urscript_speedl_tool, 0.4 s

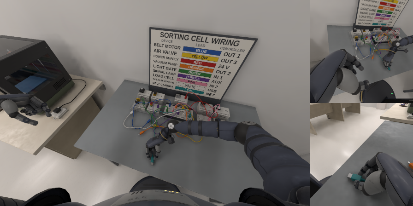R -15 683 160, -5 80 -60, -100 -1 7, 4, tips 17 32 124, 16 59 125, 6 44 71, -10 40 63, -21 39 57. L -412 342 213, 64 65 -41, -35 -23 -91, 16, tips 14 -25 125, 15 -68 126, 6 -43 74, -10 -40 66, -21 -39 59. Base. Head 0 50. Camera 1496, 0 77 64, 100 0 0

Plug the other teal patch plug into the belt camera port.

speedl(in_tool([0.004, -0.001, -0.004, 0.00, 0.00, 0.00]), a=5) # right
rq_move(255) # right
set_thumb([0.000, 0.000, 0.000]) # right
set_index([0.000, 0.000, 0.000]) # right
set_middle([0.000, 0.001, -0.010]) # right
set_ring([0.000, 0.002, -0.011]) # right
set_little([-0.002, 0.001, -0.007]) # right
speedl(in_tool([0.000, 0.000, 0.000, 0.00, 0.00, 0.00]), a=5) # left
rq_move(214) # left
set_thumb([0.000, 0.000, 0.000]) # left
set_index([0.000, 0.000, 0.000]) # left
set_middle([0.000, 0.000, 0.000]) # left
set_ring([0.000, 0.000, 0.000]) # left
set_little([0.000, 0.000, 0.000]) # left
set_base([0.000, 0.000, 0.000])
set_head([0.00, 0.00])
